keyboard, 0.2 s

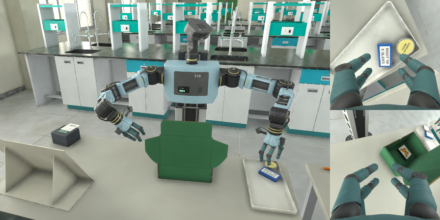R -134 586 1035, 60 76 24, 67 -33 -66, 28, tips 19 -22 131, 19 22 131, -19 22 131, -19 -22 131. L 487 671 969, -1 100 -1, 78 1 62, 60, tips 19 39 131, 19 -38 131, -19 -38 131, -19 39 131. Base. Camera 771, 0 40 92, 100 1 0

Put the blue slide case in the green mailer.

L> d4 f21 s11 q1
